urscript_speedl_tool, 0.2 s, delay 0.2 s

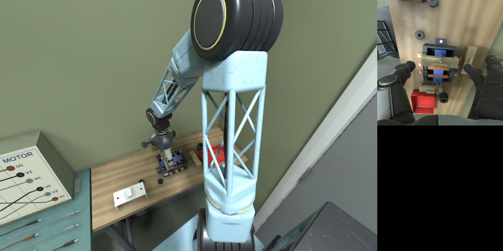R -124 686 540, -1 100 1, -46 -1 89, 120, tips 0 -73 176, 30 110 168, 0 70 178, -30 109 169. Camera 1648, 0 66 75, 100 0 0

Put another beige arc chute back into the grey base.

speedl(in_tool([-0.024, 0.051, -0.052, 0.02, -0.03, -1.41]), a=5)
rq_move(55)
set_thumb([0.000, 0.010, -0.002])
set_index([0.000, 0.007, -0.005])
set_middle([0.000, 0.000, 0.000])
set_ring([0.000, 0.006, -0.004])
